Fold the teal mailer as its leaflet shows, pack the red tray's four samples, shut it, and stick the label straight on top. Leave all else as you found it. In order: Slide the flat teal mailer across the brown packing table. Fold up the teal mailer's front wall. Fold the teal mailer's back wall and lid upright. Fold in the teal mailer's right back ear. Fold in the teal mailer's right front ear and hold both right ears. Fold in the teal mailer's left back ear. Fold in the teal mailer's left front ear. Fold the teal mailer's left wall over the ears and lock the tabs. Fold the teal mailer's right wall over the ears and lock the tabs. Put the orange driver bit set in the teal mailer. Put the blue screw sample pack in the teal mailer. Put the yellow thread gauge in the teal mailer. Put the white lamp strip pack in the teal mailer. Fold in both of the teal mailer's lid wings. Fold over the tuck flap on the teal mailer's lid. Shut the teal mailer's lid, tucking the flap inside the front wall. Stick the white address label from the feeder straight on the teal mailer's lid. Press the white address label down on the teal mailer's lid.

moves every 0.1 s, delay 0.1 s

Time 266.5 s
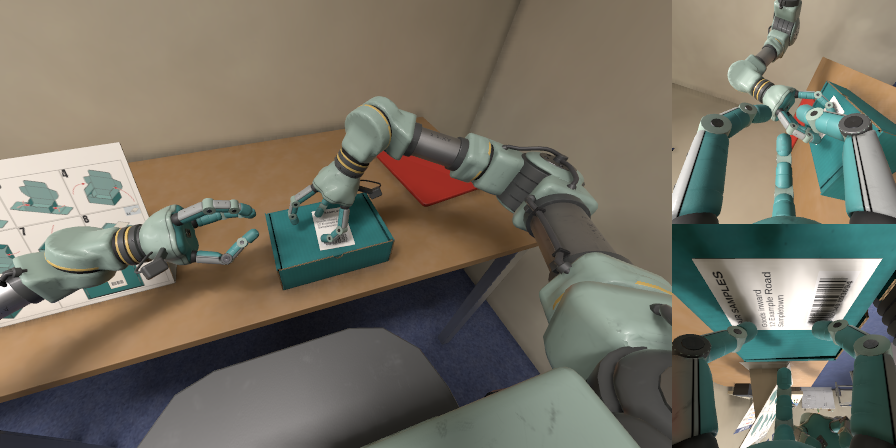C548 R489608351453588491476478405065t500460646i536521646m465521646e582570334 L465581327596498529523563426032t500524647i520488646m479488647e367577254 E483547

R514489501t500498501
R527490505
R535496507
R534501506
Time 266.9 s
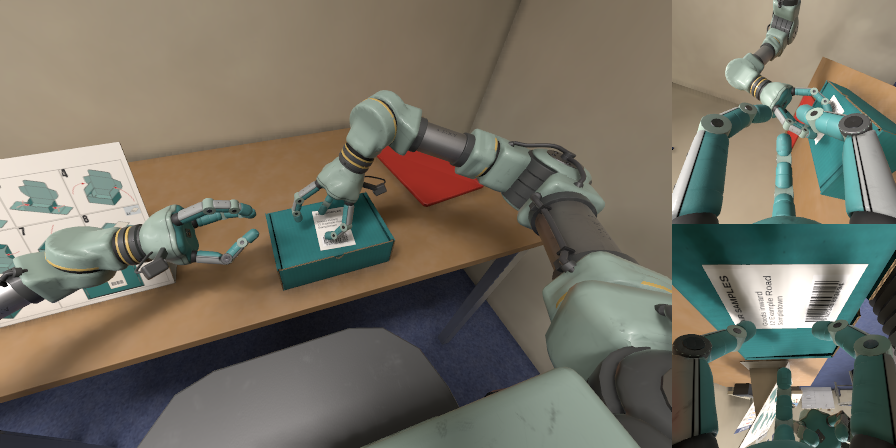C548 R495606351454588490476477406066t500459647i536521646m465521646e588568332 L465581327596498529524563426032t500524647i520488646m479488647e367576253 E483547

R523508504t500501500
R512513502
R504512500
R501506499
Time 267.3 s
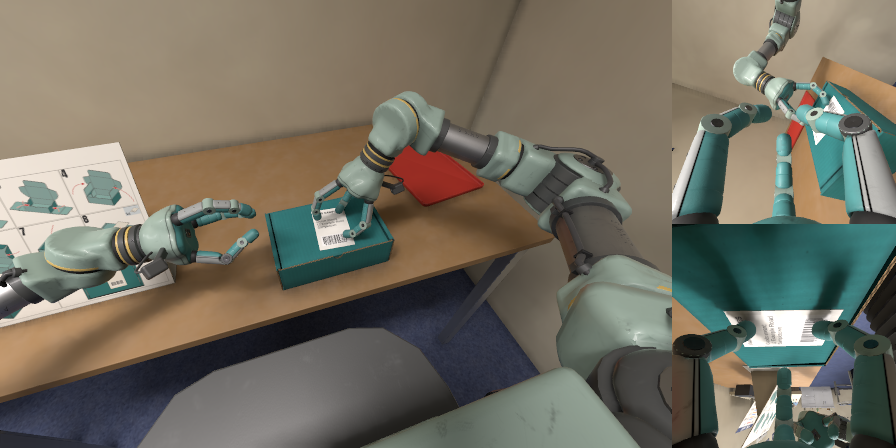C548 R502608353453588490476477406065t500461646i536521646m465521646e592569330 L465581327596498529523563426032t500524647i520488646m479488647e367576254 E483547

R500498498499500499500t500497500
R500491498t500497501
R500490498t500497501
hold
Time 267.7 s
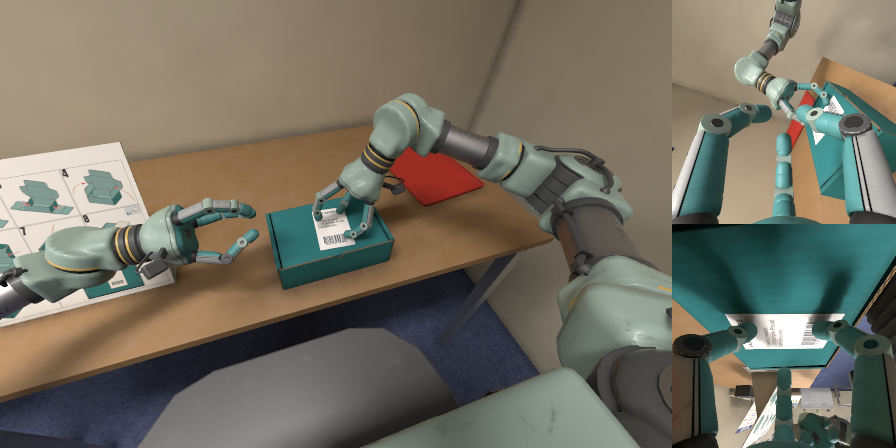C548 R502608353454588490476477406065t500460646i535521646m465521646e592569330 L465581327596498529524563426032t500524647i520488646m479488647e367577254 E483547

hold
Rt500501499
Rt500501499
Rt500501500
